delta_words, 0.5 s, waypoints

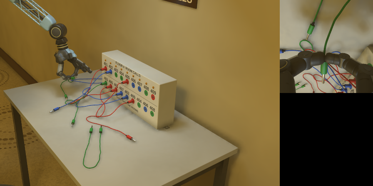R -374 774 1793, 23 96 -13, 70 -7 71, 0, tips 0 -15 157, 30 120 161, 0 7 160, -30 117 163. Base. Camera 888, 1 43 90, 100 -3 0

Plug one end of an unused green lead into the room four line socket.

R left 1 up 59 near 88 tipaway 3 ccw 18 tipleft 2t500503498i500500500m500495497r500500500
